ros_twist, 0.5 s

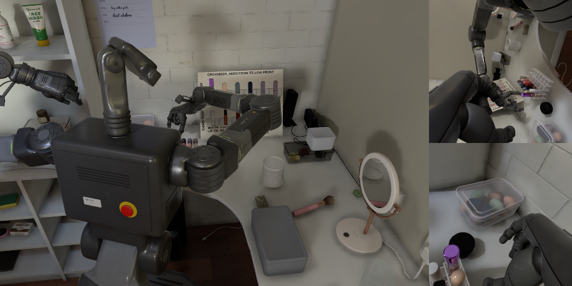R 514 51 105, -29 21 -94, 58 82 0, 38, tips 15 10 124, 15 84 126, 6 43 74, -10 40 66, -21 39 60. L 240 283 351, 59 -11 -80, 4 99 -10, 20, tips 15 -22 125, 16 -71 126, 6 -43 74, -10 -40 66, -21 -39 59. Base. Camera -565 -414 862, 79 21 -58, 26 -97 -1

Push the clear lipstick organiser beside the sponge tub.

right_twist: {linear: {x: -0.034, y: -0.076, z: 0.088}, angular: {x: -0.24, y: -0.48, z: 0.48}}
right_gripper: {position: 0.039}
right_thumb: {thumb_x: 0.000, thumb_y: 0.000, thumb_z: 0.000}
right_index: {index_x: 0.000, index_y: 0.000, index_z: 0.000}
right_middle: {middle_x: 0.000, middle_y: 0.000, middle_z: 0.000}
right_ring: {ring_x: 0.000, ring_y: 0.000, ring_z: 0.000}
right_little: {little_x: 0.000, little_y: 0.000, little_z: 0.000}
left_twist: {linear: {x: 0.000, y: 0.000, z: 0.000}, angular: {x: 0.00, y: 0.00, z: 0.00}}
left_gripper: {position: 0.020}
left_thumb: {thumb_x: 0.000, thumb_y: 0.000, thumb_z: 0.000}
left_index: {index_x: 0.000, index_y: 0.000, index_z: 0.000}
left_middle: {middle_x: 0.000, middle_y: 0.000, middle_z: 0.000}
left_ring: {ring_x: 0.000, ring_y: 0.000, ring_z: 0.000}
left_little: {little_x: 0.000, little_y: 0.000, little_z: 0.000}
cmd_vel: {linear: {x: 0.000, y: 0.000}, angular: {z: 0.000}}
